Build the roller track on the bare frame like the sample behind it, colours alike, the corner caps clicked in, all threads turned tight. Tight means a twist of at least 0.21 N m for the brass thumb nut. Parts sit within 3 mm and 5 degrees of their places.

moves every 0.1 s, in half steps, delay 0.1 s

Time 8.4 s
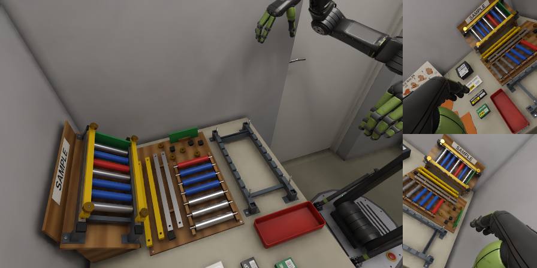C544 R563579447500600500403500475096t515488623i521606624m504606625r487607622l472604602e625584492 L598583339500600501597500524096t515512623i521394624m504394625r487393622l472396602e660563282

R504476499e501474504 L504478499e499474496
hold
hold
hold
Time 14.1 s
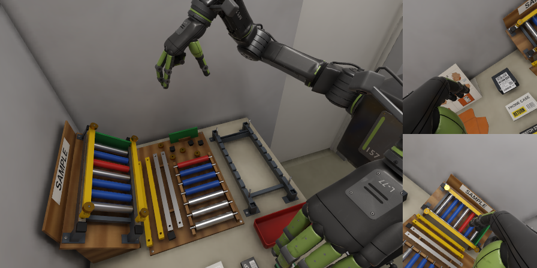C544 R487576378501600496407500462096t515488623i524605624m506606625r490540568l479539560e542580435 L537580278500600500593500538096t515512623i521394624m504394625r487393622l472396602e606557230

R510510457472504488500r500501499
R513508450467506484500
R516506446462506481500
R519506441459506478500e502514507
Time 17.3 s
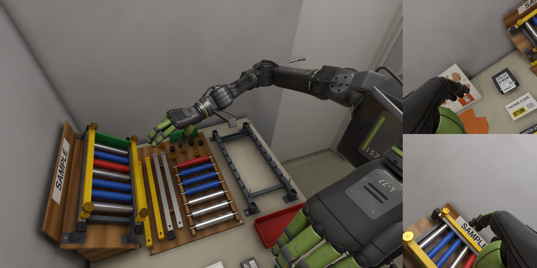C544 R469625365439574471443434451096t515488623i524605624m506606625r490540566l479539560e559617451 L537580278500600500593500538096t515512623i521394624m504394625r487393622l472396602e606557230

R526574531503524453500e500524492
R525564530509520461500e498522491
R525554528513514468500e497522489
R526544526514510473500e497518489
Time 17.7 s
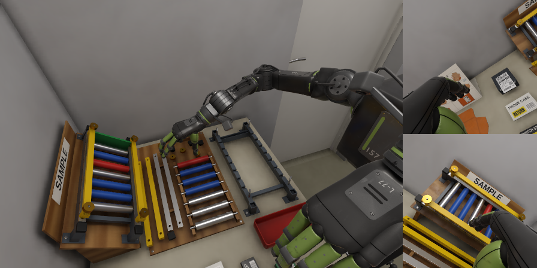C544 R476646374472594481411467470096t515488623i524605624m506606625r490540566l479539560e559622449 L537580278500600501593500538096t515512623i521394624m504394625r487393622l472396602e606557230

R524538524516508475500e497520489
R523530521514504479500e496518486
R520524516513502483500e495516488
R519520514511502484500e496514491
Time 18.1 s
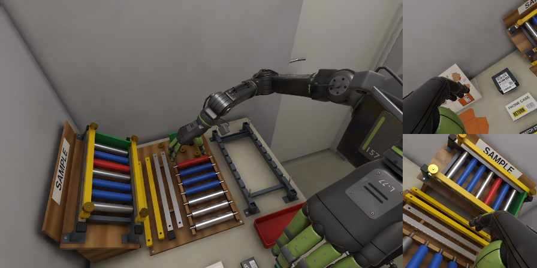C544 R481655379487599491405485473096t515488623i524605624m506606625r490540566l479539560e559626447 L537580278500600500593500538096t515512623i521394624m504394625r487393622l472396602e606557230

R516514511510500488500e496512491
R512508508507500492500e498508493
R511506505504500495500e497506495
R508502502503500497500
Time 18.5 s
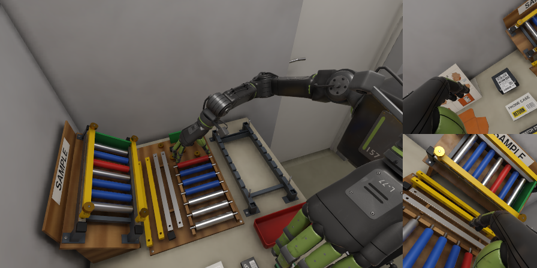C544 R485659383499600499404498473096t515488623i524605624m506606625r490540566l479539560e559628446 L537579278500600500593500538096t515512623i521394624m504394625r487393622l472396602e606557230

R504498499
hold
hold
hold
hold
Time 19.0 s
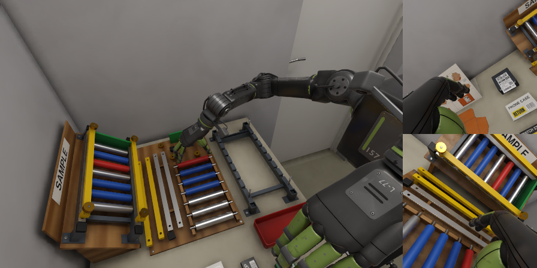C544 R485660383500600500404500473096t515488623i524605624m506606625r490540566l479539560e559628446 L537580278500600500593500538096t515512623i521394624m504394625r487393622l472396602e606557230

hold
R505494497
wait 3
R506496495500498500500t500509501i500488501m500491500
R507496490500494500500t500512501i500485501m500488500
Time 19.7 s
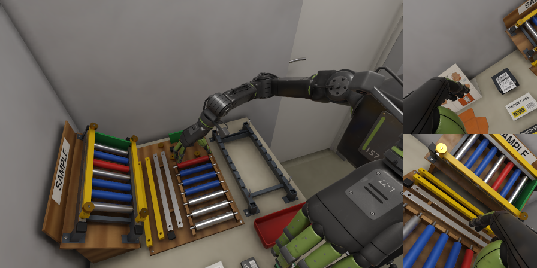C544 R486660383500600500404500473096t515488623i524605624m506606625r490540566l479539560e559628446 L537580278500600500593500538096t515512623i521394624m504394625r487393622l472396602e606557230

R508496488500492500500t500513501i500487500m500488500
R510496488500492500500t500512500i500489500m500488500
R510494488500492500500t500513500i500488500m500488500
R508494486500492500500t500512500i500488500m500488500
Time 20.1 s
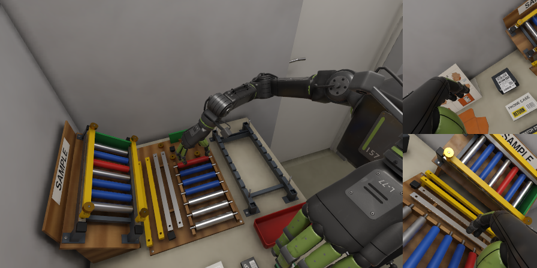C544 R487659381500600500405500468073t515502624i524588625m506592625r490540566l479539560e558629445 L537580278500600500593500538096t515512623i521394624m504394625r487393622l472396602e606557230

R509494484500490500500t500512500i500488500m500488500
R511496484500490500500t500511500i500489500m500488500
R511496484500490500500t500509500i500495500m500489500
R511494484500490500500t500507500i500496500m500495500
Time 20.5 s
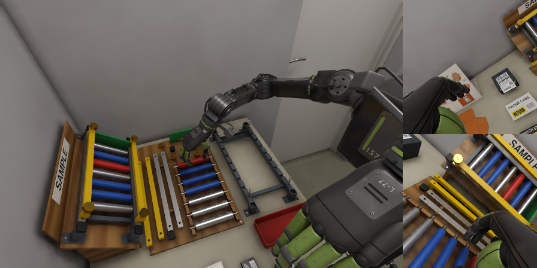C544 R488659377501600500408501461039t515519624i524571626m506574625r490540566l479539560e558629445 L537580278500600500593500538096t515512623i521394624m504394625r487393622l472396602e606557230

R511494482500488500500t500503500m500496500
R512494481500488500500t500499500m500499500
R512494481500488500500t500506499i499496499m500495499r500500499l500500499
R512494481501488498500t500501500i500499500m501499500
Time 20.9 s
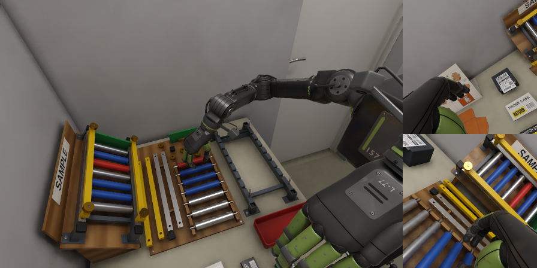C544 R490658374501600500412501453031t515523624i524569626m506569625r490540566l479539560e557629444 L537580278500600500593500538096t515512623i521394624m504394625r487393622l472396602e606557230

R512494481501488498500t500501500i500501500
R511494482500488500500
R511494482500488500500i500501500m500501500r500500501l500500501
R514494481500488500500
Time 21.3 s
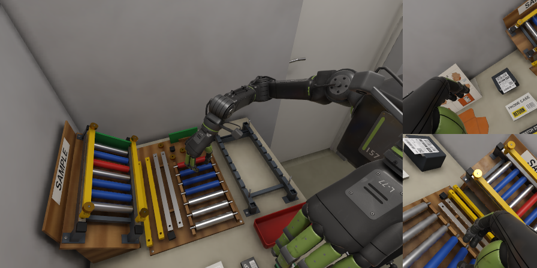C544 R492657370501600501417502445029t515525624i524569625m507568625r490540566l479539559e556630442 L537580278500600500593500538096t515512623i521394624m504394625r487393622l472396602e606557231

R514494481500488500500
R512496481500486500500
R512496481500488500500
R511494482500490500500
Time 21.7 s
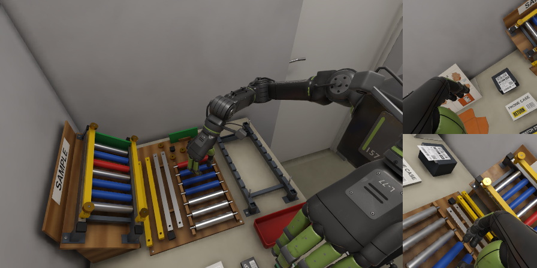C544 R495657366502600501423502437029t515525624i524569625m507569625r490540567l478539560e554630441 L537580278500600500593500538096t515512623i521394624m504394625r487393622l472396602e606557231

R511494484501490498500
R508494486502492501500
R508494488500496500500
R507496490500498500500
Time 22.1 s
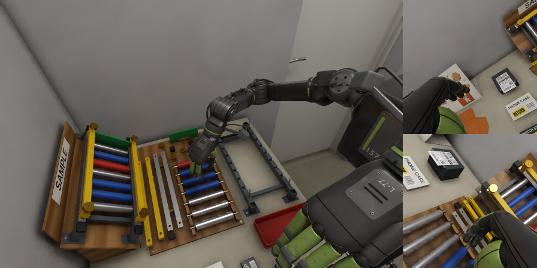C544 R496656363502600502426502432029t515525624i524569625m507569625r490540567l478539560e553631439 L537580278500600500593500538096t515512623i521394624m504394625r487393622l472396602e606557231

R506498493
hold
hold
B500500499
B504499491
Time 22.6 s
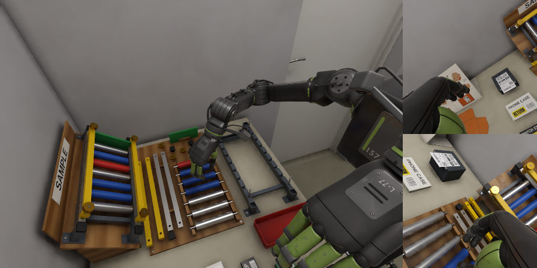C544 R497656362502600502427502432029t515525624i524569625m507569625r490540567l478539560e552631438 L537580278500600500593500538096t515512623i521394624m504394625r487393622l472396602e606557231

B510498475
B517497458
B522496446
B525495438
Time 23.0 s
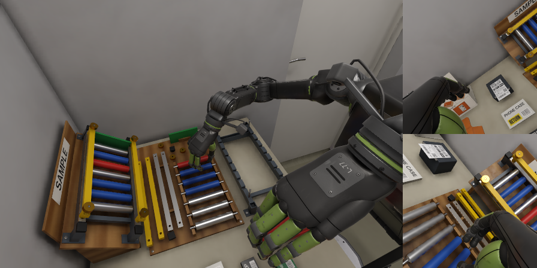C544 R495656373502600502421502439029t515525624i524569625m507569625r490540567l478539560e555632443 L527579286499600501596500529096t515512623i521394624m504394625r487393622l472396602e594557232

B526495434
B525495437
B522496445
B517497457
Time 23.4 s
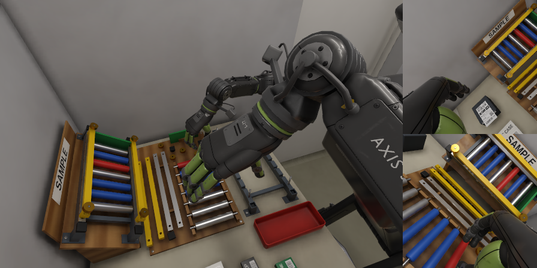C544 R491656398502600501411503455029t515525624i524569625m507569625r490540567l478539560e565631454 L506580306500600501599500510096t515512623i521394624m504394625r487393622l472396602e563557240

B511498473
B504499490
hold
hold
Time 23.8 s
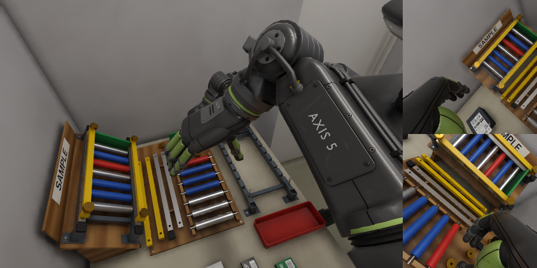C544 R492656407502600501408502461029t515525624i524569625m507569625r490540567l478539560e571631459 L500580314500600500600500504096t515512623i521394624m504394625r487393622l472396602e549557245

hold
hold
hold
hold
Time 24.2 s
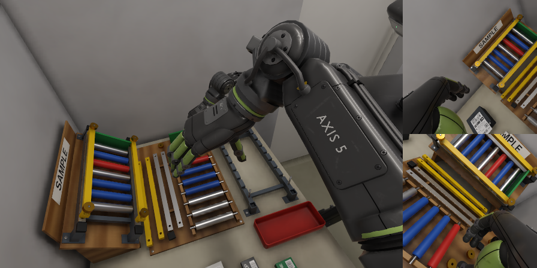C544 R492656406502600501408502461029t515525624i524569625m507569625r490540567l478539560e570632459 L501580314500600501600500504096t515512623i521394624m504394625r487393622l472396602e549557245

hold
hold
R508506465500482500500 L504498498
R509516431502462498500
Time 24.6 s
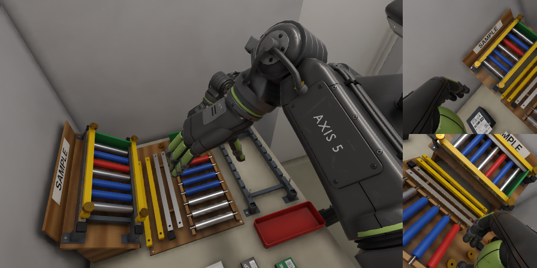C544 R492656406502600501409502460029t515525624i524569625m507569625r490540567l478539560e570631459 L501580314500600501600500504096t515512623i521394624m504394625r487393622l472396602e549557246

R512522409502450498500
R513526399502444498500
R515526393502442498500
R517526393502440498500
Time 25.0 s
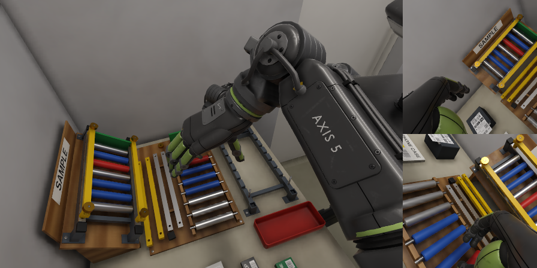C544 R494662386504600504431505428029t515525624i524569625m507569625r490540567l478539560e562636451 L500580314500600501600500504096t515512623i521394624m504394625r487393622l472396602e549557246

R517526395502440500500
R517526395502442500500
R517526395504442500500
R517528397504442500500
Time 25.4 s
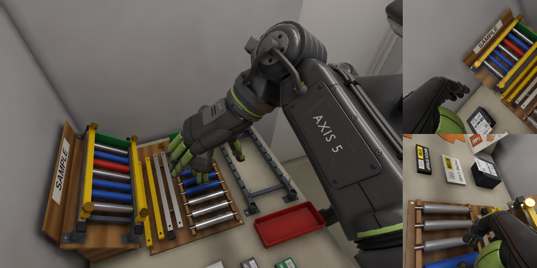C544 R498668362502600507470507405029t515525624i524569625m507569625r490540567l478539560e551641437 L501580314500600501600500504096t515512623i521394624m504394625r487393622l472396602e549557246

R515528397502442500500
R515528399502444500500
R514534417502450502500
R512540439502458502500
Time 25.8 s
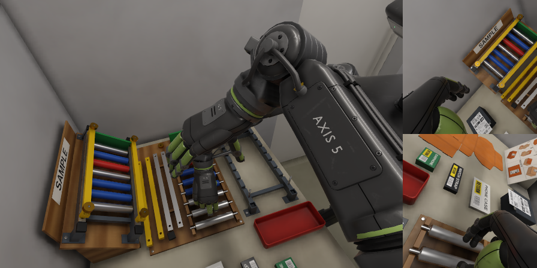C544 R500675340499600510513510401029t515525624i524569625m507569625r490540567l478539560e541642418 L501580314500600501600500504096t515512623i521394624m504394625r487393622l472396602e549557246

R508526469500476500500
R503506492500492500500
hold
hold
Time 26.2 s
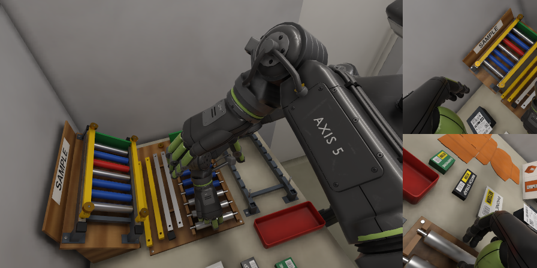C544 R501680334497599510528511405029t515525624i524569625m507569625r490540567l478539560e538642409 L501580314500600501600500504096t515512623i521394624m504394625r487393622l472396602e549557246

hold
hold
R502500502
R502500504
hold
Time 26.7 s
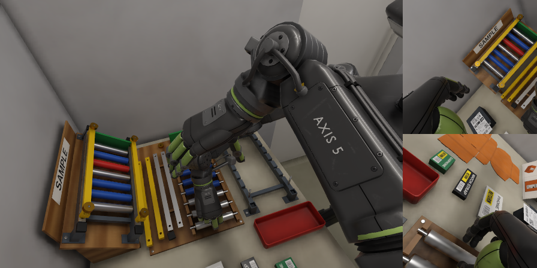C544 R501680334497599510528511405029t515525624i524569625m507569625r490540567l478539560e538642409 L501580314500600501600500504096t515512623i521394624m504394625r487393622l472396602e549557246

hold
hold
R504510500498498500500
R508522497498494500500
R506526498
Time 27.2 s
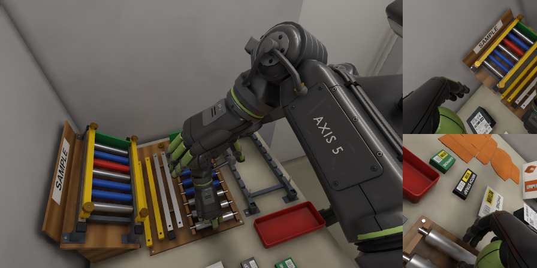C544 R502681334497599510529510405029t515525624i524569625m507569625r490540567l478539560e538643409 L501580314500600501600500504096t515512623i521394624m504394625r487393622l472396602e549557246

R502524500
R502522502
R504520502
R502512500
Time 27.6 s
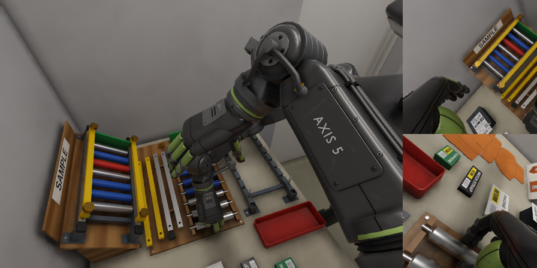C544 R502687334497600509531510405029t515525624i524569625m507569625r490540567l478539560e540645409 L501580314500600501600500504096t515512623i521394624m504394625r487393622l472396602e549557246

hold
hold
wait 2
Rt500505500i500495500m500495500
hold
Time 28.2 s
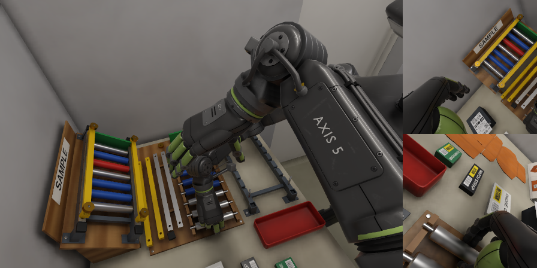C544 R502689334497600509530510405029t515525624i524569625m507569625r490540567l478539560e540645409 L501580314500600501600500504096t515512623i521394624m504394625r487393622l472396602e549557246

Rt500505500i500495500m500495500
R502498502t500501500i500499500m500499500
Rt501514496i499494498m499494497r500500498l501500498
Rt503527490i498488496m499488495r500500497
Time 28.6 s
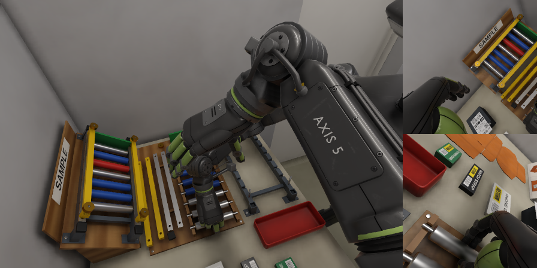C544 R502689334497600509530510405022t515527625i524565626m507565626r490540567l478539560e540645409 L501580314500600501600500504096t515512623i521394624m504394625r487393622l472396602e549557246

R502494502t504536484i497483493m499483492l501500497
R502468506t504534485r500500497
R507442516502500502500t504534485i498482493m499483492r500500497l501500497
R517442545506500502500r500500497
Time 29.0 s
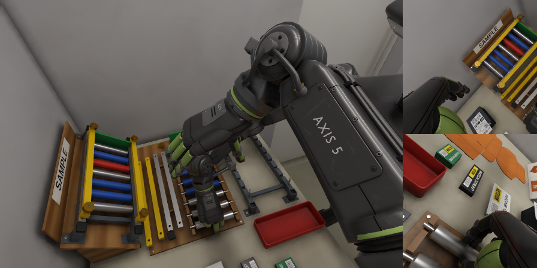C544 R502686334497600509531510405018t515531624i523564625m506564625r490540563l479539557e540645409 L501580314500600501600500504096t515512623i521394624m504394625r487393622l472396602e549557246

R527458574508500501500r500500497l500500498
R530478592508500503500r500500497l500500498
R533492600508500503500
R535498600508500501500t504533485i498482494r500501497l500501498
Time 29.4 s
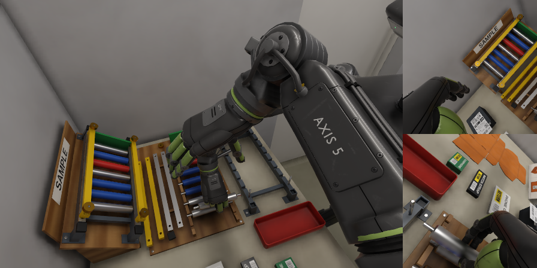C544 R507677349494599515530516406018t515530624i523564625m505564625r490540560l479540554e542642422 L501580314500600501600500504096t515512623i521394624m504394625r487393622l472396602e549557246

R533498598508500501500
R533498598510500501500
R533496596510500501500t503532486i497483494m500484493r500501499l500501499
R533496596510500501500
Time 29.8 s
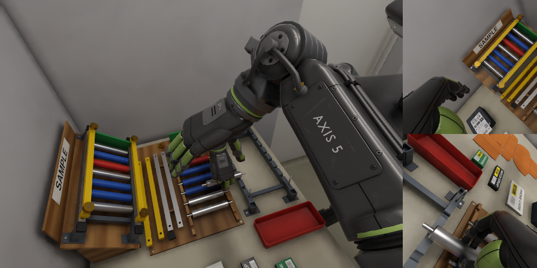C544 R514677371493598521530522407018t515530624i524564625m505564625r490540557l479541552e552640439 L501580314500600501600500504096t515512623i521394624m504394625r487393622l472396602e549557246

R533498596510500501500t503530487i497484494r500501499l500501499
R533498598510500501500m499485493r499501499
R533496598508500503500t503529488r499502499
R533496596508500503500
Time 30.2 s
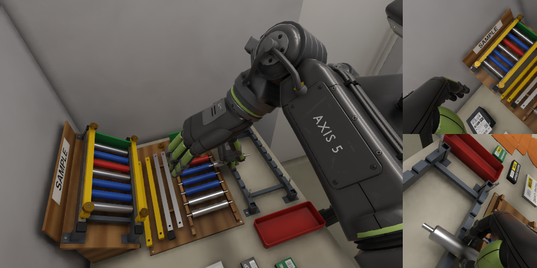C544 R520677393491596528529529409018t515530624i523564625m506564625r490542556l478542551e564633455 L501580314500600501600500504096t515512623i521394624m504394625r487393622l472396602e549557246

R533498596510500501500
R533498596510500501500
R532500592508500503500
R527512576508502501500
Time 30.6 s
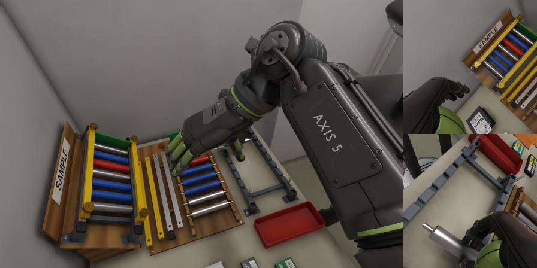C544 R527677415489593534529536411018t515530624i523564625m506564625r490543556l478542551e579621467 L501580314500600501600500504096t515512623i521394624m504394625r487393622l472396602e549557246

R520520559508502501500
R512516531 L502498496
hold
hold
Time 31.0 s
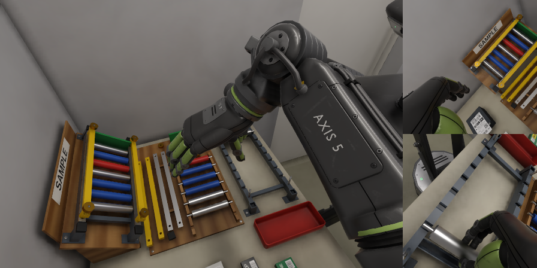C544 R531681429488592538527540413018t515530624i523564625m506564625r490543556l478542551e587612471 L501580314500600501600500504096t515512623i521394624m504394625r487393622l472396602e549557246

hold
R502496498
hold
R502496498
R502496496
hold
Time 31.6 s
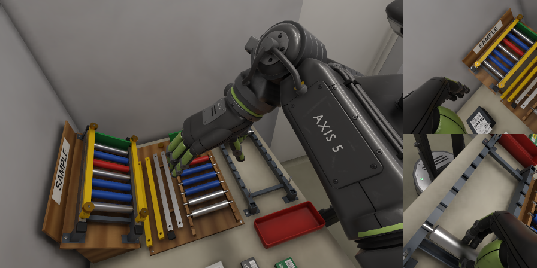C544 R531681429488592538527540413018t515530624i523564625m506564625r490543556l478542551e587612471 L501580314500600501600500504096t515512623i521394624m504394625r487393622l472396602e549557246

hold
hold
R504508498500498500500
R504518498
